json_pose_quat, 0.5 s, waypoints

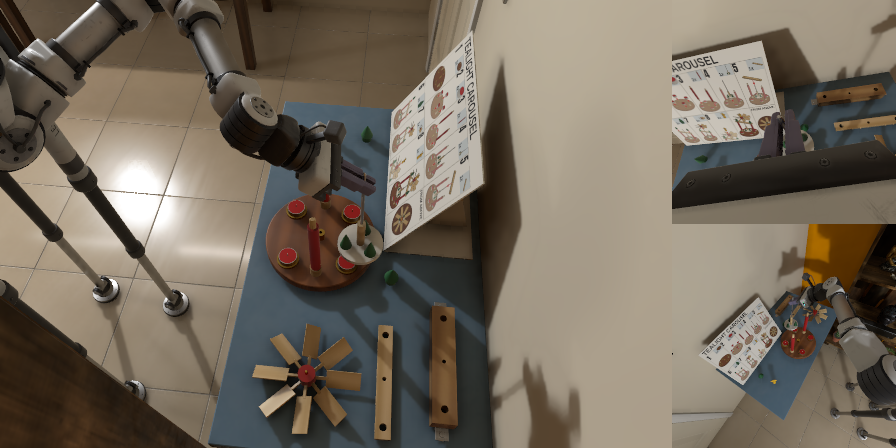R 823 108 288, 75 21 -63, 26 -97 -1, 5. Base. Camera 909 -384 940, -15 52 -84, 96 27 0
{"arm": {"position": [0.823, 0.108, 0.288], "rotation": [0.060, -0.895, -0.115, -0.427], "gripper": 0.005}, "base": [0.000, 0.000, 0.000]}

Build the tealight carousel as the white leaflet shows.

{"arm": {"position": [0.732, 0.146, 0.279], "rotation": [0.076, -0.890, -0.152, -0.422], "gripper": 0.000}}
